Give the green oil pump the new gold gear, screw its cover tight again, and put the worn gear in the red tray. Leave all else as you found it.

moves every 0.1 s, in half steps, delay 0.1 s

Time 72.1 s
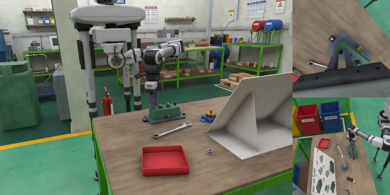C519 R504590474500600500543500590020e542528557

R500500498500620500500
R500500500500620500500
R500500500500622500500
R500502500500622500500
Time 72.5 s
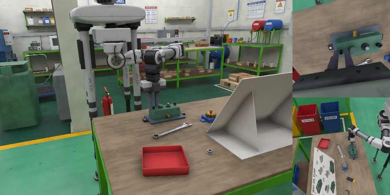C519 R504590474500600500597500525020e542533556

R500500500502620500500e501518496
R500500500502620500500
R500500500500622500500
R500500500500622500500
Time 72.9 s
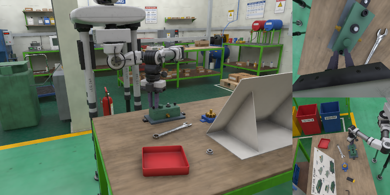C519 R504590474500600500581500441020e543537556

R500500500502620500500
R500500500502620500500
R500500500502622500500
R500500500500622500500
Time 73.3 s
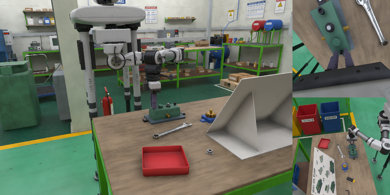C519 R504590474500600500506500400020e543539556

R500500500500620500500e501518498
R500500500502620500500
R500500500502622500500
R500502500502622500500
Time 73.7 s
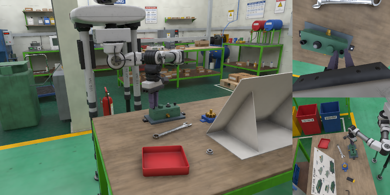C519 R504590474500600500427500432020e543542555

R500500500500620500500
R500500500500614500481e500516500
R500500500500576500500
R500500500502534500500
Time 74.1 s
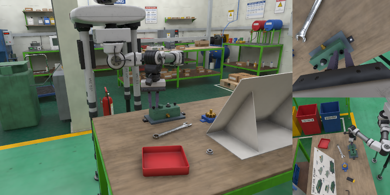C519 R504590474500600500401500512020e543544555

R502500500502510500500
R502500500500502500500
hold
hold
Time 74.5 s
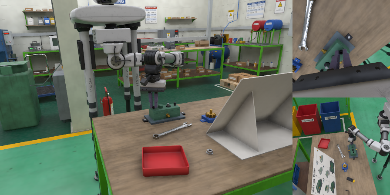C519 R504590474500600500404500527012e543545555

hold
hold
R502500500500450500500
R502500500500402500500
R502500500500380500500
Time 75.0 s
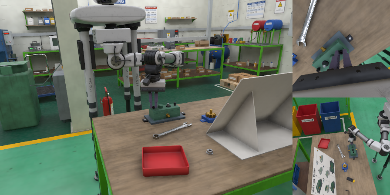C519 R504590474500600500400500505012e543544555

R502500500500378498500
R502500500498376499500e500492502
R502500500498376499500
R502500500500376500500
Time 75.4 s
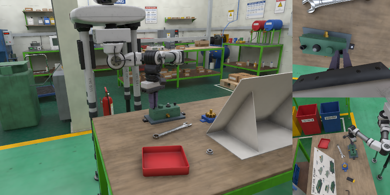C519 R503590474500600500432500426012e543542555

R502500500500376500500
R502500501500376500500
R502500501500378498500e501492504
R502500501500378498500
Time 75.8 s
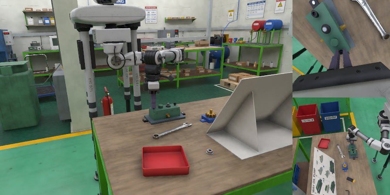C519 R503590474500600500514500401012e543539556

R502500501500376498500
R502500501500376500500
R502500501500376498500
R502500501500376498500
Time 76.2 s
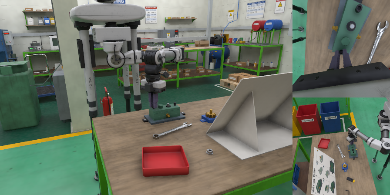C519 R503590474500600500585501447012e543537556

R502500501500378498500
R502500501500378498500
R502500501500376498500
R500500502500376498500
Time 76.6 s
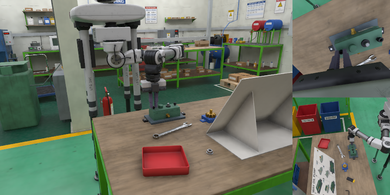C519 R504590474500600500595500532012e543534556

R500500502500376498500
R500500502500378500500
R500500502500378500500
R500500502500378500500
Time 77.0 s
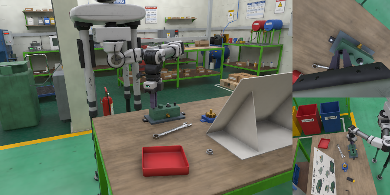C519 R504590474500600500535500594012e542529556

R500500502500378500500
R500500502500380500500
R500500500500386500510
R500500500500424498507
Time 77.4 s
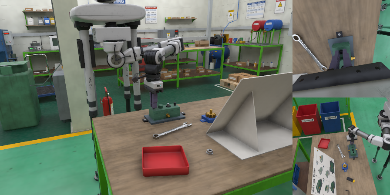C519 R504590474500600500450500587012e541524557

R500500500500466498500
R500500500500490500500
hold
hold
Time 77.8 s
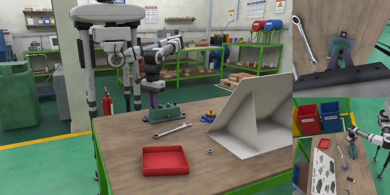C519 R504590474500600500430500571019e541522556

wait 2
R500500500500548500500
R500500500500598500500
R500500500500618500500
R500500500500618500500
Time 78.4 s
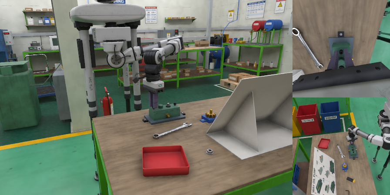C519 R504590474500600500457500590019e541523557

R500500500500620500500e504526501
R500500500502620500500
R500500500502620500500
R500500500500620500500
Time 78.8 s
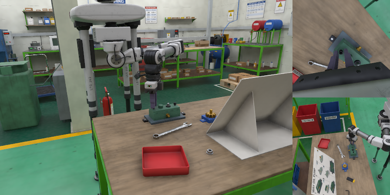C519 R504590474500600500541500591019e542528556

R500500500500620500500
R500500500500620500500e502522500
R500500500500620500500
R500500500502620500500
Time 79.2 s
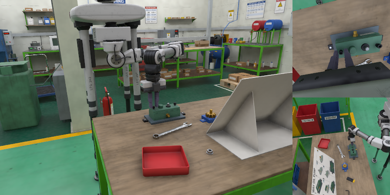C519 R504590474500600500596500527019e542531556

R500500500502620500500
R500500500500618500500
R500500500500618502500e500518500
R500500500502620500500
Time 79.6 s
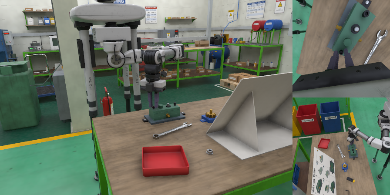C519 R504590474500600500583500444019e543534556

R500500498502620500500
R500498500500612500481
R500500502500576500500
R500500500500534500500
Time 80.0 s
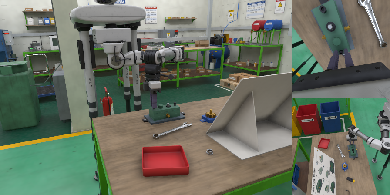C519 R504589474500600500512500401019e543537556

R500502498500510500500
hold
hold
hold
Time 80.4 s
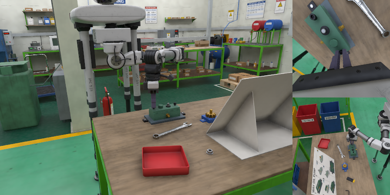C519 R504589474500600500496500400011e543537556

hold
R500500500500452500500
R500500500500404500500
R500500500500382500500
R500500500500382500500
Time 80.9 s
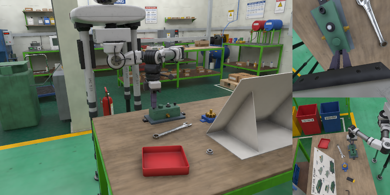C519 R504589474500600500529500404011e543536556

R500500500498382500500
R500500500498382500500
R500500500500382500500e498486500
R500500500500382500500
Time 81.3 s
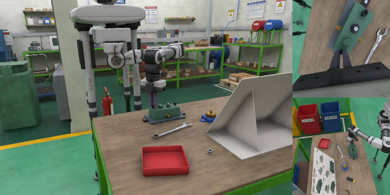C519 R504589474500600500592500460011e542532556

R502500500500380498500
R502498500500380498500e499480502
R502498500498382499500
R502498500498382499500
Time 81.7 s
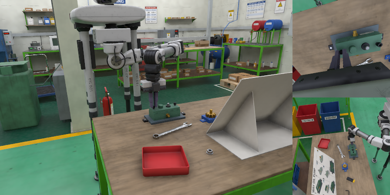C519 R503589474500600501590500544011e542528556

R502498500500382498500
R502498500500382500500
R502496500500380500500
R502496500500380498500e496478499
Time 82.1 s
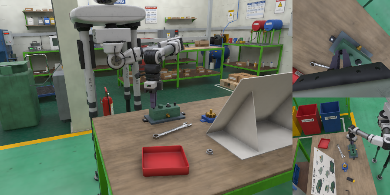C519 R503589474500600500526500597011e541523557

R502498500500382498500
R502498500500390500500
R502498501500426500500
R500500502500466500500
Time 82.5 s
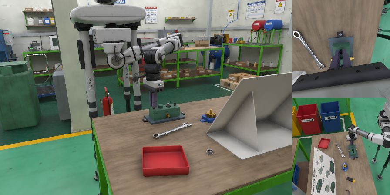C519 R504589474500600500445500583011e540518557

R500500500500490500500
R500500500
hold
hold
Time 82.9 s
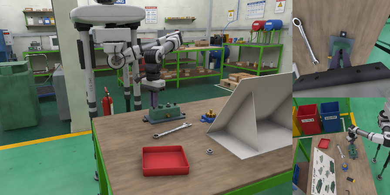C519 R504589474500600500433500574011e539517557

R500502500500500500510
R500504500500500500509
R500504500
hold
hold
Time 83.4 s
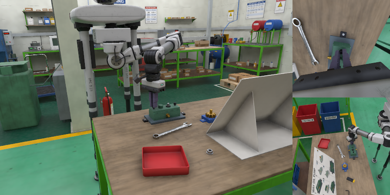C519 R504589474500600500433500574011e539517557

hold
hold
hold
R502482501500512500540
R511468503500526500540
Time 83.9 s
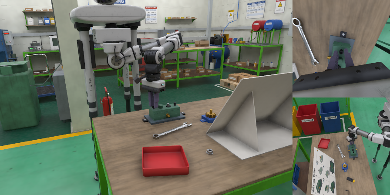C519 R504589474500600500433500574020e539517557

R541474514500540500540
R566494524500548500540
R564518523500542500540
R543536516500528500540
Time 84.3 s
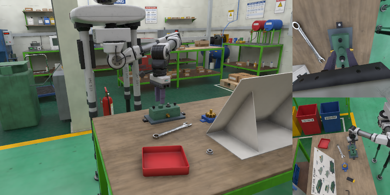C519 R513585478500600500458500591040e539518563

R520540507502514500500
R507534502
R500522500
R500512500500498498460
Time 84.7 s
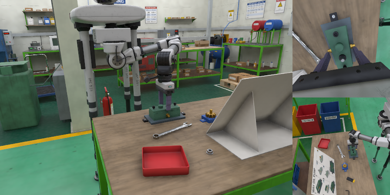C519 R517593479500600501466499594073e539523566

R500504500500500498460
R500500500500500500460
hold
R500500500500500500460
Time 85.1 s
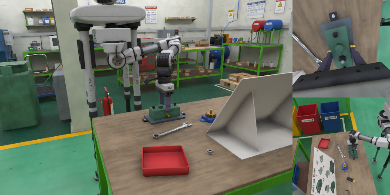C519 R517594479500600500466500594056e540523566

R500500500500500500490
R500500500500500500490
R500500500500500500490
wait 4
R500492500
R500486500
R500480500
R500480500
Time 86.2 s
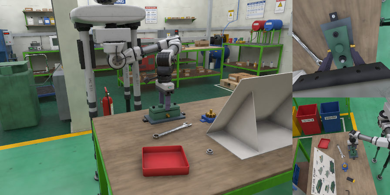C519 R517592479500600501466500594056e540523566

R500482500
hold
R500492500
hold
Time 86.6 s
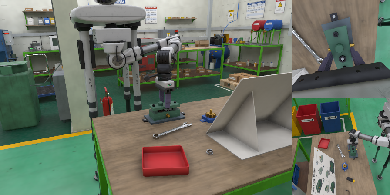C519 R517590479500600501466500594056e539521566

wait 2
R498480500
R498462499
R495448495e497486497
R484446487e498484486
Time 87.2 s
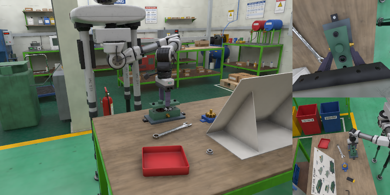C519 R517587479500600500466500594056e539520567

R462460466e502480458
R442478445
R423492427
R414496421
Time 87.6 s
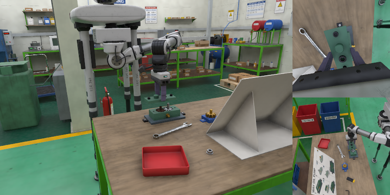C519 R510579472500600501466500594056e539516558

R409496418498500500500
R408496416
R411498418
R417506424e470506392
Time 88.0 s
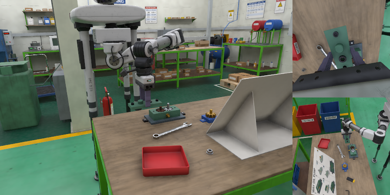C519 R492579455500600500466500594056e537513533

R441532445
R465558470
R489576488
R498578499
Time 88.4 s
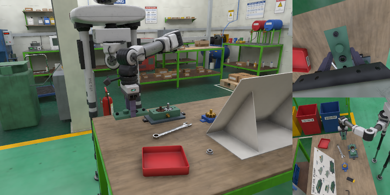C519 R478587443500600500466500594056e532517515

R502564501
R500546502
R500530502
R500522502
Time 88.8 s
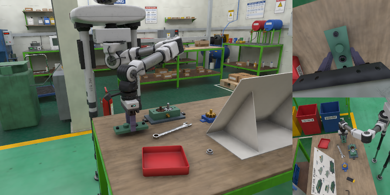C519 R478601443500600500466500594056e533523512

R502510500
R500508500500500500516
hold
hold
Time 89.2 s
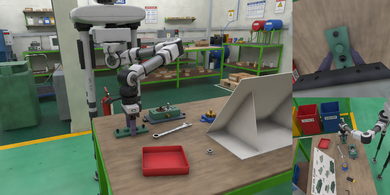C519 R478605443500600500466500594056e533525512

hold
hold
hold
hold
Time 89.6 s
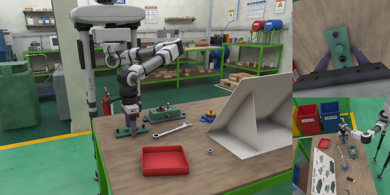C519 R478605443500600500466500594072e533525512

hold
R500482500
R500462500
R500438502
R503424503
